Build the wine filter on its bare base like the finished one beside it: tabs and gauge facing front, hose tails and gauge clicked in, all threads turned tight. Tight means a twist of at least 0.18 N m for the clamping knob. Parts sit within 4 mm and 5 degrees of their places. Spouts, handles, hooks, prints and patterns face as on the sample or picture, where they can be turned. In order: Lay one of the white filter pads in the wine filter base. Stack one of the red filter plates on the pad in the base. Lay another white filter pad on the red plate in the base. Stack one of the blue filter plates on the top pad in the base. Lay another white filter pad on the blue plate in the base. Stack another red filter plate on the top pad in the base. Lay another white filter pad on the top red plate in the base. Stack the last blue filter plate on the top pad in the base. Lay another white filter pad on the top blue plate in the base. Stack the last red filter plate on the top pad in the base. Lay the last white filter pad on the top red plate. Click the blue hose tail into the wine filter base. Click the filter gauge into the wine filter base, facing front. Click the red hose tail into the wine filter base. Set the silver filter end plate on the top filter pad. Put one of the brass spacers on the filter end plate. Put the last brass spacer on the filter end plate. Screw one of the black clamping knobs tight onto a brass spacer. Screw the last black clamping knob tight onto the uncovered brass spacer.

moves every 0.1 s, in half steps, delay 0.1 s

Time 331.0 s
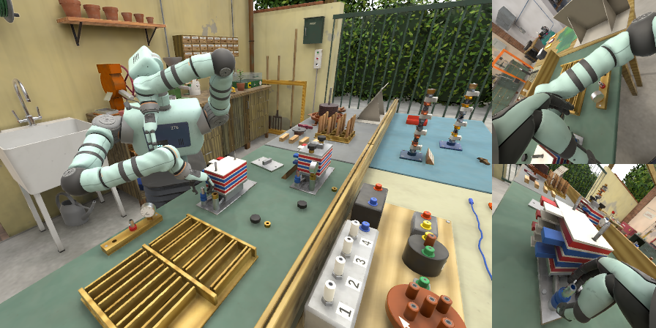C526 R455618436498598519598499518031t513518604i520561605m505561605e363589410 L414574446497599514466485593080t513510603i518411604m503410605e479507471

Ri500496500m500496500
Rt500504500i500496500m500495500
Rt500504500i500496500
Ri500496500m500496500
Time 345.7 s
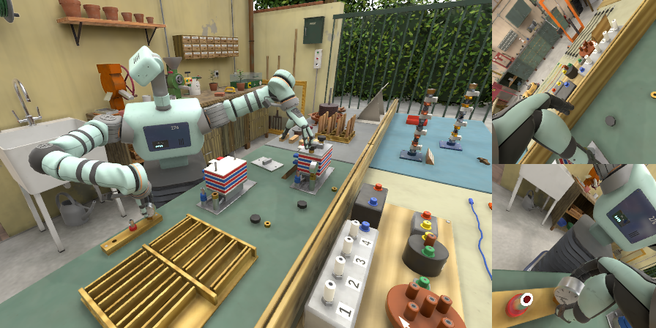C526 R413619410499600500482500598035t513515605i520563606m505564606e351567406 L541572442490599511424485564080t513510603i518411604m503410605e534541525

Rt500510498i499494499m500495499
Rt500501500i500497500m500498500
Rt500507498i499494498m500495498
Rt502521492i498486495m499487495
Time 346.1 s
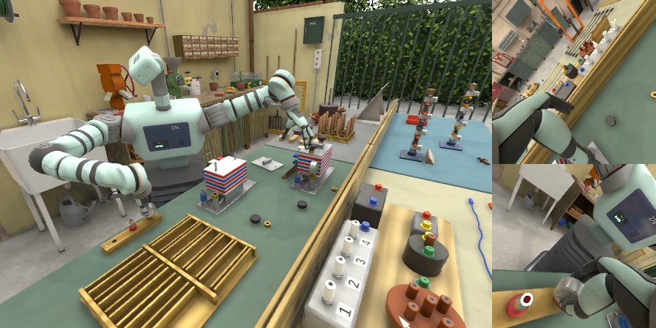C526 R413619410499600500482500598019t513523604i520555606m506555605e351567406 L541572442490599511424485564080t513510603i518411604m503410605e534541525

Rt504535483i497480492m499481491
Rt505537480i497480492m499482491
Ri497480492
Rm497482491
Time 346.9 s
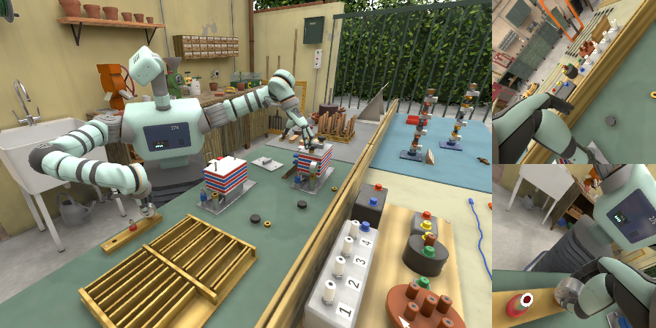C526 R413619410499600500482500598016t513525604i520553606m504554605e351567406 L541572442490599511424485564080t513510603i518411604m503410605e534541525

R499488502t502517494i498490496m501491496
R499474502t501514496i498491497m500492497
R500464503500488500500t501514496m499493497
R503460505500466500500t502520493i499489497m499491496
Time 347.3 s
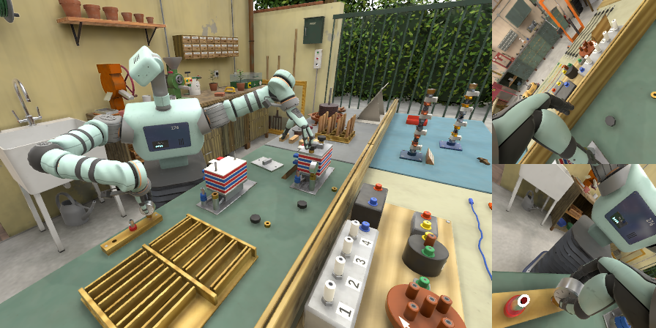C526 R413615410500600500479500598017t513524604i520553605m506553605e352564406 L541572442490599511424485564080t513510603i518411604m503410605e534541525

R510464506500450500500t503524491i498488496m499489495
R519474508500442500500t503527489i498486495m499488494
R524484509500438500500t503528488m499487494
R526488509500436500500t503528488i498484494m499486494
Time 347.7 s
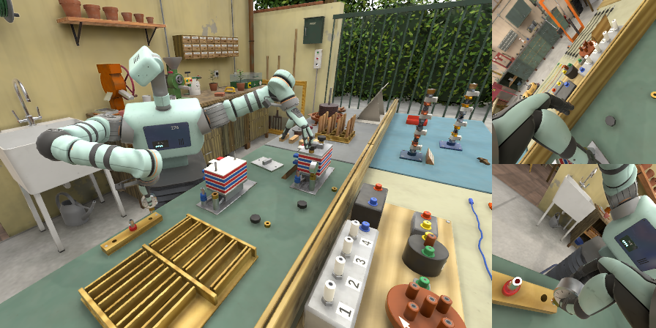C526 R417610411500600500445500584016t513525604i520553605m505553605e360556407 L541572442490599511424485564080t513510603i518411604m503410605e534541525

R528488510501436498500
R529490512501436498500
R531490513498436499500t503526489i498486495m499487494
R531492513498436499500t502524491i498487496m499488495
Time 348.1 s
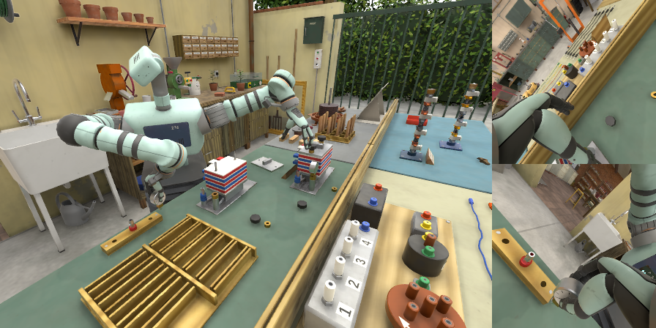C526 R424608413500600501412499548016t513524604i520552605m505553605e375547411 L541572442490599511424485564080t513510603i518411604m503410605e534541525

R532492511501438498500t502522492i498488496m500489496
R534490513501438498500t502521493i498489496m500490496
R534490513498436499500t502519494i498490497m500491496
R534492513498438499500t502517495i498491497
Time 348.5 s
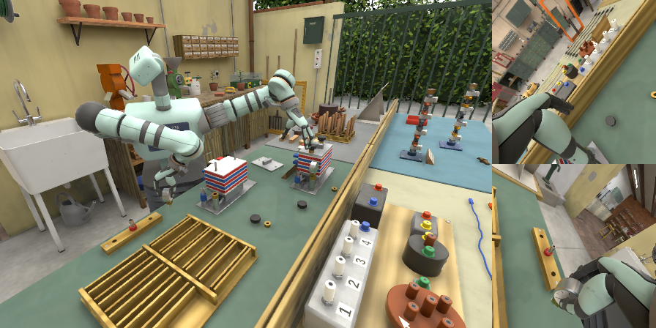C526 R433607415500600501400500494016t512524604i521552605m506553605e388538420 L541572442490599511424485564080t513510603i518411604m503410605e534541525

R535490514500438497500t502515496i498492498m499492497e527488520
R534490513500436497500m499493498
R534490513500436500500m499493497
R534490513500438500500
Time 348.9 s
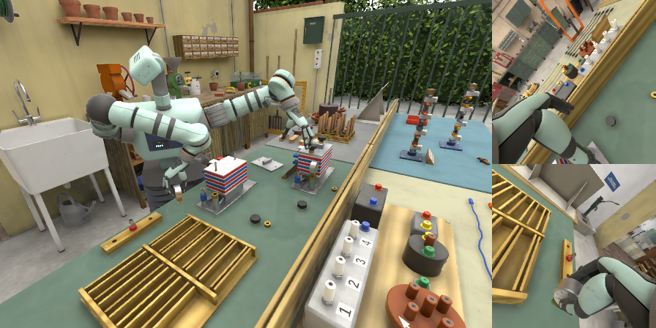C526 R440606418500600501412501453017t513523605i520553606m505553606e392535424 L541572442490599511424485564080t513510603i518411604m503410605e534541525

R534488513500438497500t501514496i499493497m500494497
R535488514500438497500t501513496i499493498
R532488514498438499500m500495498
R532486514498436499500t501517494i499492497m500493497
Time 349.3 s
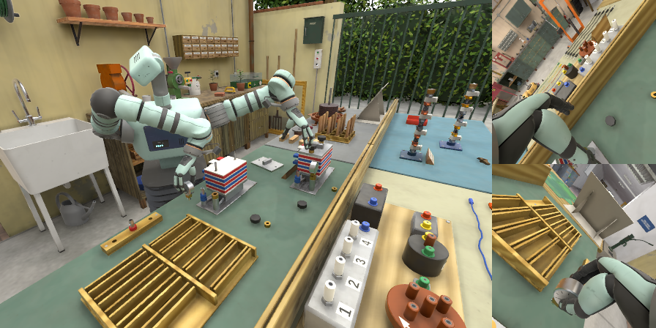C526 R449604420500600501449500414017t513523605i520553606m505553605e394530428 L541572442490599511424485564080t513510603i518411604m503410605e534541525

R534486513501436498500t502520493i499490496m499491496
R532488511501438498500t502521493i499489496e489502491
R529488512498438499500t503524491i498488496m499489495e485504487
R531488513498438499500t503527489i498486495m500487494
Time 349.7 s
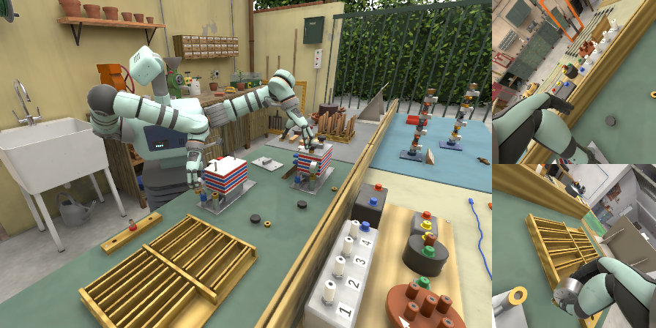C526 R457602423499600500495500400016t513524604i521552605m505553605e391529427 L541572442490599511424485564080t513510603i518411604m503410605e534541525

R529488512500438500500
R527488512501438498500t503526490m499488495
R527490512501436498500t503524491i497488496
R525492511500436500500t503522492m498489496
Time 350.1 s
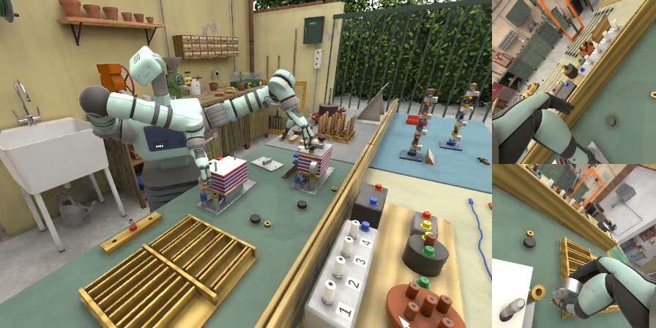C526 R464600426499600500543501410016t512524604i521552605m505553605e387530423 L541572442490599511424486564080t513510603i518411604m503410605e534541525

R522496508501438498500t503520493i497490497m500490496
R516502506501442498500t502519494i498490497m500491496
R510506503501452498500t502517494i498491497m500492496
R505508504501466498500t502516495m499493497
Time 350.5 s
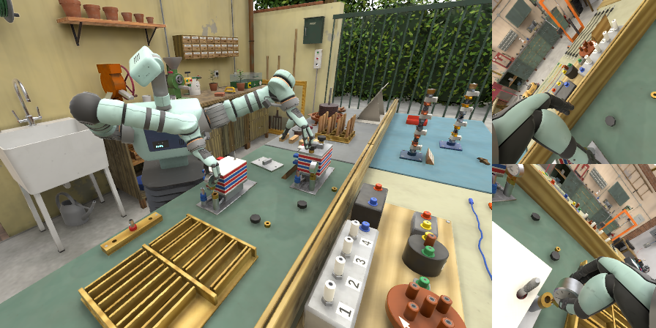C526 R468600427499600500575501433016t513524604i520553606m505553605e383533420 L541572442490599511424485564080t513510603i518411604m503410605e534541525

R499504502500480500500t502515495i499492497
Rt502517495i499491497m500492497
Rt502520493i499490496m500491496
Rt502524491i498488496m500489495
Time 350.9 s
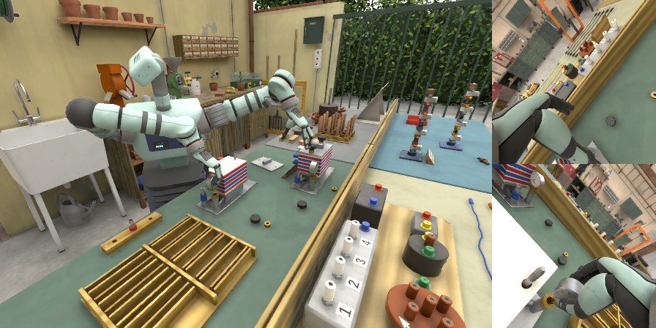C526 R469602427499600500583501444016t513524604i520552605m506553605e381536417 L541572442490599511424485564080t513510603i518411604m503410605e534541525

hold
Rt503525490i498487496m499488495
hold
hold
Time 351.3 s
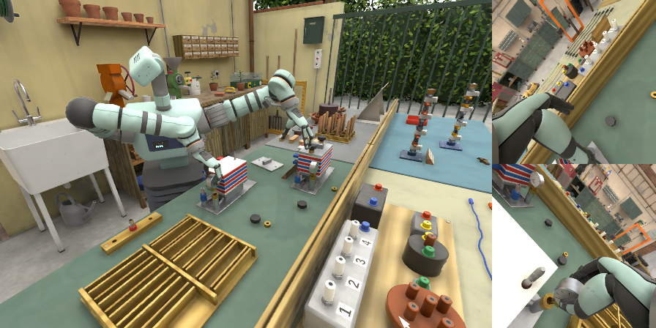C526 R469602427499600500583501444016t513524604i520552606m506553605e381536417 L541572442490599511424485564080t513510603i518411604m503410605e534541525

R496496502t502522492i498488496m499489495
Rt502520493i498489496m499490495
Rt502519494i498490496m499491496
Rt502517495i498490497
R497498500i499491497m500492497
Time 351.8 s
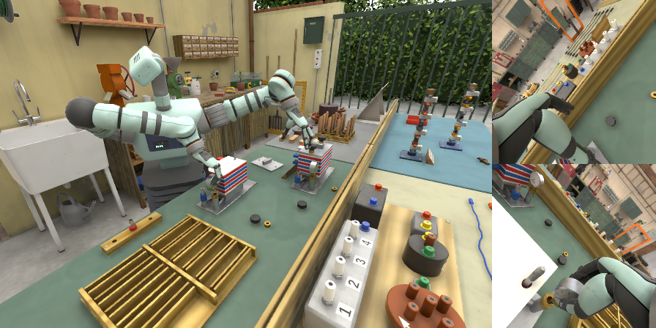C526 R468602427499600500583501444016t513524604i520552605m505553605e381536417 L541572442490599511424485564080t513510603i518411604m503410605e534541525

R493500496t502519494
R489500491
R489500488500502500500
R491502489
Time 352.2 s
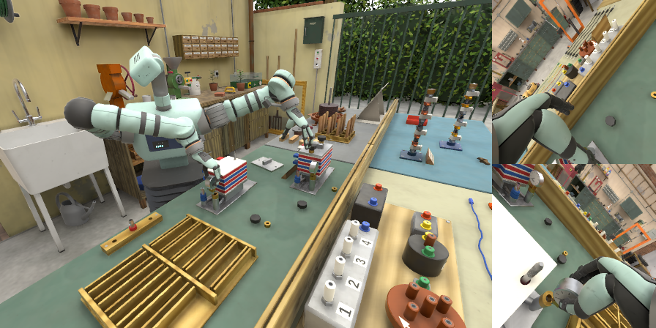C526 R468602426499600500583501444016t513524604i521552606m505553605e380536417 L541572442490599511424485564080t513510603i518411604m503410605e534541525

R492504494500502500500
R496504499t502518494
R497504503
R497506503
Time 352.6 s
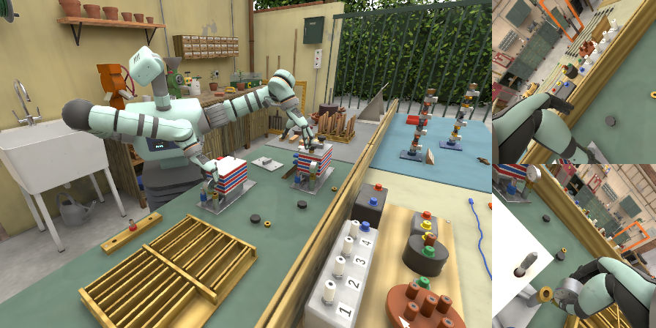C526 R467604424499600500582501442016t513524604i521552606m506553605e379537416 L541572442490599511424485564080t513510603i518411604m503410605e534541525

hold
Rt502519494i498490497m499491496
hold
hold
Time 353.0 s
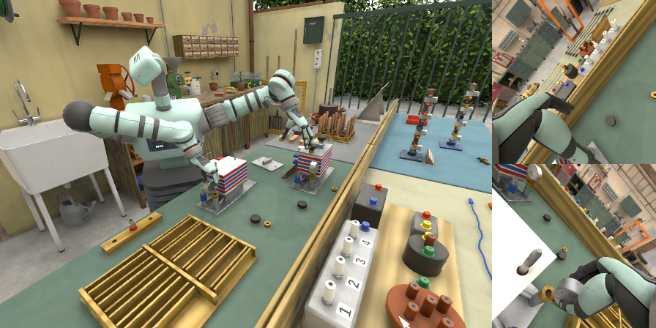C526 R466605424499600500582501442016t513524604i521552606m505553605e379538416 L541572442490599511424485564080t513510603i518411604m503410605e534541525

R497500500
R497502500500502500500
R499504502
R497506503
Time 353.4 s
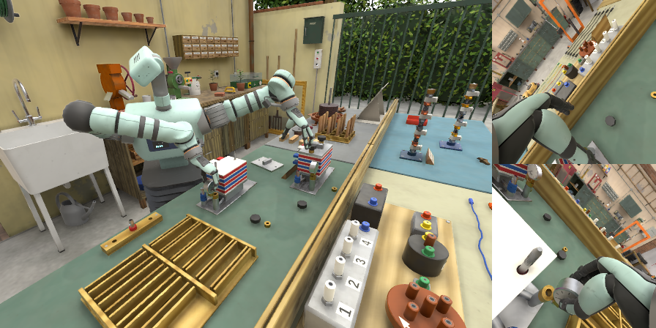C526 R466606424499600500581501442016t513524604i520552606m505553605e379538416 L541572442490599511424485564080t513510603i518411604m503410605e534541525

R496510502
R496512502
R496516502
R497520500500500500500t503520493
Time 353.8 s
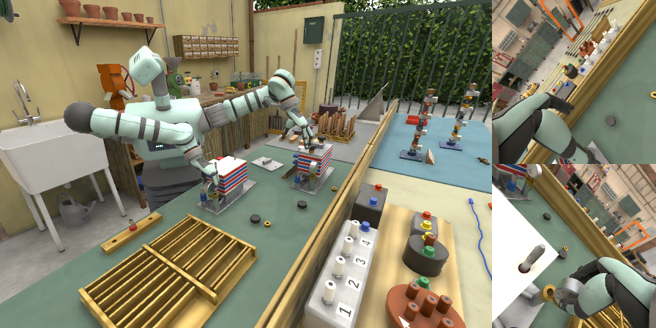C526 R466607424499600500581500442016t512524604i520552606m505553605e380539416 L541572442490599511424486564080t513510603i518411604m503410605e534541525

R499520502t503522492i498488496m500490496
Rt503524491i498487495m500489495
Rt504528488i498485494m500487494
Rt504531487i497485494m499486494
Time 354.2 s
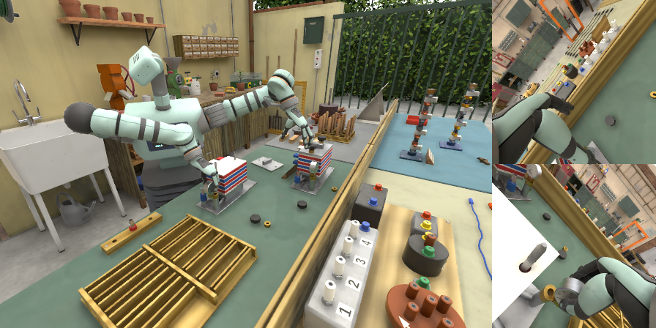C526 R467607424500600500581500442016t512523604i520551605m505552604e380539416 L541572442490599511424486564080t513510603i518411604m503410605e534541525

Rt505533485i497484494m499485494
R496510502t505534485
R496502502t505533486m499486494
R497496503t504530487i497485494m498487494
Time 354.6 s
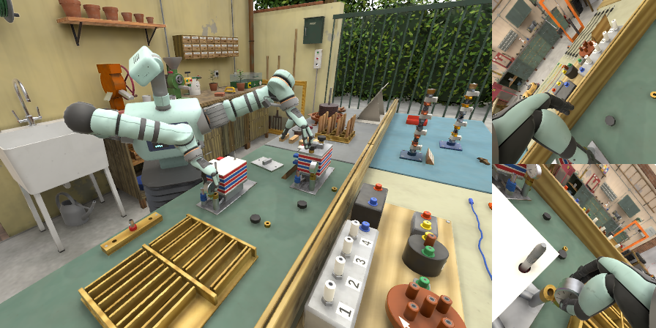C526 R467607424500600500581500442015t512524604i520551605m506552604e380539416 L541572442490599511424486564080t513510603i518411604m503410605e534541525

R497490503t503526490i497487495m498488495
Rt503522492i498489496m499490496
Rt502519494i498491497m500492497
R496494502t502517495
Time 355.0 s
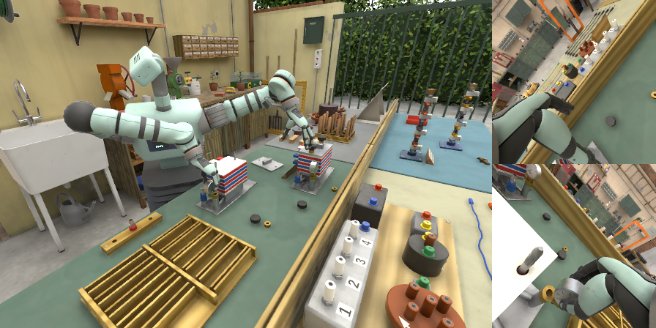C526 R467606424499600500581501442016t512524604i520552605m505552605e379538416 L541572442490599511424485564080t513510603i518411604m503410605e534541525

Rt502515496i498492498m500493497
Rt502515496
R499494502t502517495i499492497
R499490502i499491497
